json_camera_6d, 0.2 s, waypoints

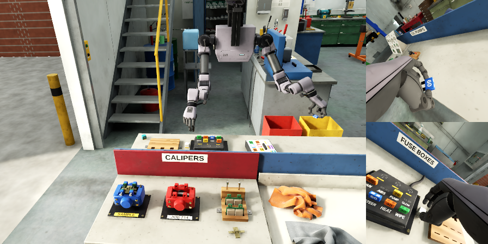R 62 41 1636, 2 94 35, -21 35 -91, 20, tips 15 29 125, 22 64 125, 5 64 125, -11 40 66, -27 38 59. L 842 -31 1623, 3 89 45, -74 -28 61, 14, tips 15 -26 108, 23 -65 109, 5 -45 63, -12 -43 57, -28 -40 51. Base. Camera 884, -3 -89 -45
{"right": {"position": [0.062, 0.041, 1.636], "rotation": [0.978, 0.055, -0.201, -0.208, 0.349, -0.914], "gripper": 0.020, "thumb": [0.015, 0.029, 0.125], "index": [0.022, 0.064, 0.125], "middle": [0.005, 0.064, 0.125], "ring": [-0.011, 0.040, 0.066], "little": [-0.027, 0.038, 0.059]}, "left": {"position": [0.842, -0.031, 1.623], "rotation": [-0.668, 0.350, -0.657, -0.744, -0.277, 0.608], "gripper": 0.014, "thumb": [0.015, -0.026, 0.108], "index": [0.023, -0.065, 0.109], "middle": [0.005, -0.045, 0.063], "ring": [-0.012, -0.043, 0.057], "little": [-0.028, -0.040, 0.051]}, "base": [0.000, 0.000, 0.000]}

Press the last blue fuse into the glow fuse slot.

{"right": {"position": [0.060, 0.041, 1.634], "rotation": [0.978, 0.053, -0.201, -0.207, 0.347, -0.915], "gripper": 0.020, "thumb": [0.015, 0.030, 0.125], "index": [0.022, 0.064, 0.125], "middle": [0.005, 0.064, 0.125], "ring": [-0.012, 0.041, 0.065], "little": [-0.027, 0.038, 0.059]}, "left": {"position": [0.840, -0.030, 1.622], "rotation": [-0.667, 0.351, -0.657, -0.744, -0.277, 0.608], "gripper": 0.001, "thumb": [0.016, -0.029, 0.107], "index": [0.023, -0.061, 0.107], "middle": [0.005, -0.045, 0.063], "ring": [-0.012, -0.042, 0.056], "little": [-0.027, -0.040, 0.051]}, "base": [-0.007, 0.007, 0.015]}
